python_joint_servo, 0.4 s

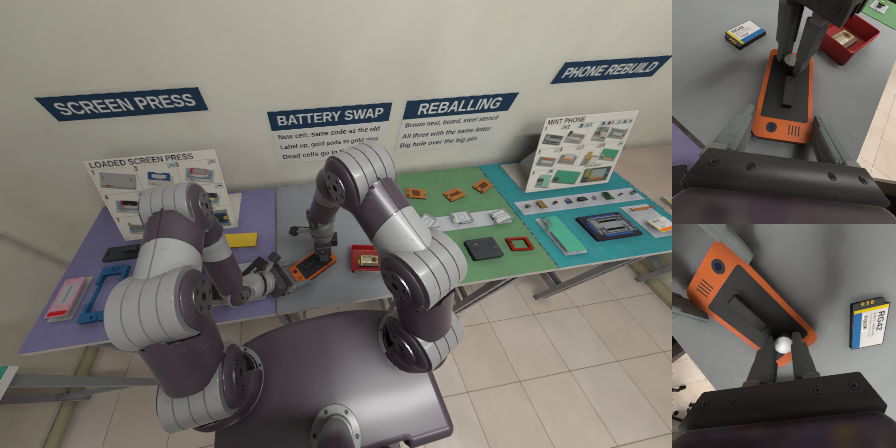R joints -23 24 31 102 0 21 121, 386 -53 34, 1 0 -100, 99 -14 1, 24. L joints 2 33 41 123 -54 -59 161, 339 42 22, 35 -69 -64, -89 -45 0, 77. Torso joints 688. Base. Camera 13 -15 734, 57 -12 -81, -21 -98 0
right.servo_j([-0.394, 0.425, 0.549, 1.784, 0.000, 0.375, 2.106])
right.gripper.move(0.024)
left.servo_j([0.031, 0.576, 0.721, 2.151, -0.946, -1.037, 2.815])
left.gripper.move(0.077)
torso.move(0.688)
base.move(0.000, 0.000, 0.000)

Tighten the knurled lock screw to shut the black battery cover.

right.servo_j([-0.397, 0.413, 0.546, 1.791, -0.004, 0.379, 1.933])
right.gripper.move(0.039)
left.servo_j([0.025, 0.574, 0.722, 2.152, -0.934, -1.038, 2.816])
left.gripper.move(0.067)
